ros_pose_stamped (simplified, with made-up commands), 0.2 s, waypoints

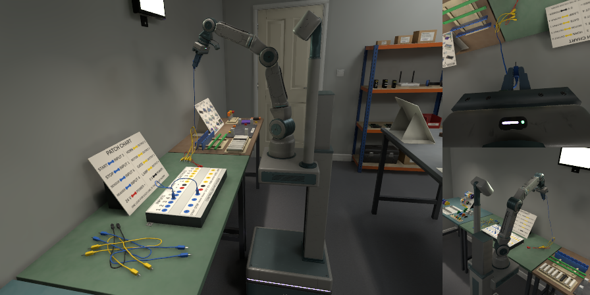R 551 -25 602, 47 -8 -88, 17 99 0, 11. Base. Camera 36 1477 639, 24 -92 -32, -97 -23 -5
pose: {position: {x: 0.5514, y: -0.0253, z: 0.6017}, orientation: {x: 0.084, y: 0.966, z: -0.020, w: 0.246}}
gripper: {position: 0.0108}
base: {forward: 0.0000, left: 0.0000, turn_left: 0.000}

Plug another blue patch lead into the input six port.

pose: {position: {x: 0.5056, y: -0.0208, z: 0.6078}, orientation: {x: 0.085, y: 0.975, z: -0.015, w: 0.207}}
gripper: {position: 0.0000}
